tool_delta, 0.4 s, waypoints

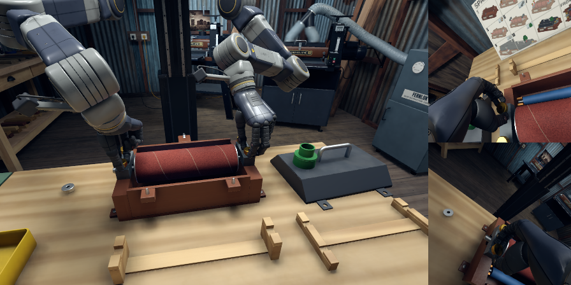R -208 281 417, 0 100 0, -16 0 99, 18, tips 14 31 124, 24 65 125, 7 64 125, -10 40 63, -21 39 57. L 85 278 474, -1 100 1, -51 -1 86, 19, tips 16 -30 124, 24 -64 125, 6 -64 125, -10 -40 65, -21 -39 59. Base. Camera 397, 0 48 88, 100 0 0

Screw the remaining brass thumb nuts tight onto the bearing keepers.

R501501500501500598485t503514496i499492498m500493497r500500495l501501497 L498501501500500597484t501483495i499507498m500508497r500500496l501499496 B500500500
